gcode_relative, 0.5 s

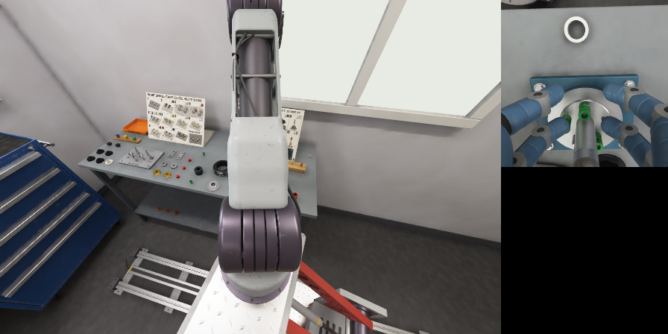R 377 -385 864, 0 -1 -100, 99 17 0, 36, tips 18 -26 147, 18 26 147, -18 24 146, -18 -24 147. Base. Camera 160 117 1518, 28 -63 -72, -91 -41 0

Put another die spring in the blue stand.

G91 G1 X78.2 Y27.6 Z36.2 A0.0 B0.0 C-2.2 S34.5
M100 (thumb) 0.0 1.9 0.0
M100 (index) 0.0 -2.1 0.1
